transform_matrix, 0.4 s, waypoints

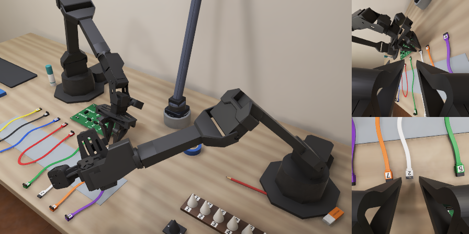R 242 -93 26, 31 -1 -95, -3 -100 0, 30. L 359 10 134, -66 -61 -43, 11 49 -87, 20. Camera 746 527 691, -65 -47 -59, -58 82 0
right matrix: 0.950 -0.033 0.312 0.242 -0.033 -0.999 -0.006 -0.093 0.312 -0.005 -0.950 0.026; gripper: 0.030
left matrix: -0.742 0.109 -0.661 0.359 0.619 0.489 -0.615 0.010 0.256 -0.866 -0.430 0.134; gripper: 0.020

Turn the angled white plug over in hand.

right matrix: 0.949 -0.026 0.315 0.245 -0.026 -1.000 -0.006 -0.092 0.315 -0.002 -0.949 0.015
left matrix: -0.743 0.108 -0.661 0.359 0.618 0.490 -0.615 0.010 0.258 -0.865 -0.430 0.134; gripper: 0.021
